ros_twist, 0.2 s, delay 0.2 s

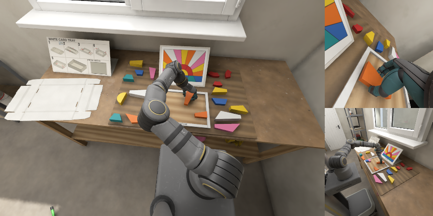R 483 57 44, 0 0 -100, -29 -96 0, 32, tips 13 17 104, 18 62 105, 3 61 105. Base. Camera 7 166 691, 51 5 -86, 10 -100 0

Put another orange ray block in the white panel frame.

twist: {linear: {x: 0.005, y: -0.001, z: -0.016}, angular: {x: 0.00, y: 0.00, z: 0.00}}
gripper: {position: 0.017}
thumb: {thumb_x: 0.000, thumb_y: 0.000, thumb_z: 0.000}
index: {index_x: 0.000, index_y: 0.000, index_z: 0.000}
middle: {middle_x: 0.000, middle_y: 0.000, middle_z: 0.000}
cmd_vel: {linear: {x: 0.000, y: 0.000}, angular: {z: 0.00}}
